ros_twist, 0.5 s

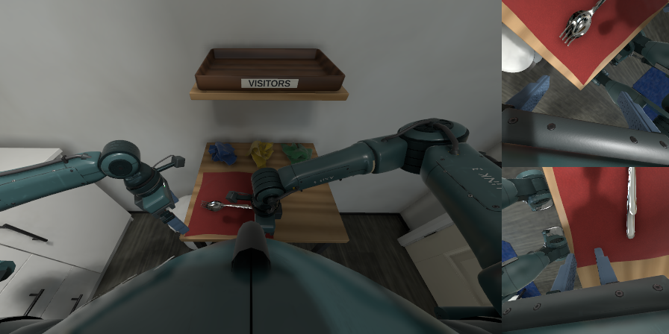R 316 -34 40, 0 0 -100, 100 -1 0, 31. L 326 204 101, -7 -24 -97, -83 -53 19, 110. Base. Head 0 48. Camera 108 0 537, 67 0 -74, 0 -100 0

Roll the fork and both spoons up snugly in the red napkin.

right_twist: {linear: {x: 0.000, y: 0.000, z: 0.000}, angular: {x: 0.00, y: 0.00, z: 0.00}}
right_gripper: {position: 0.031}
left_twist: {linear: {x: -0.013, y: -0.051, z: -0.019}, angular: {x: 0.20, y: -0.16, z: -0.69}}
left_gripper: {position: 0.110}
cmd_vel: {linear: {x: 0.000, y: 0.000}, angular: {z: 0.000}}
head: {pan: 0.00, tilt: 0.00}
